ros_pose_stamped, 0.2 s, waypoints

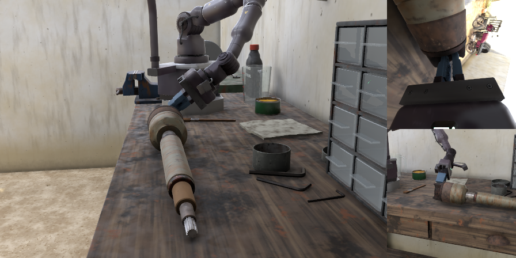R 142 -402 974, -69 -40 -60, -46 -40 79, 8. Camera 626 -1290 1169, -42 87 -25, 90 43 -2
pose: {position: {x: 0.1418, y: -0.4021, z: 0.9741}, orientation: {x: 0.800, y: -0.402, z: -0.243, w: 0.373}}
gripper: {position: 0.0082}

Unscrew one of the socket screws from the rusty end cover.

pose: {position: {x: 0.1407, y: -0.4038, z: 0.9741}, orientation: {x: 0.795, y: -0.399, z: -0.245, w: 0.385}}
gripper: {position: 0.0005}
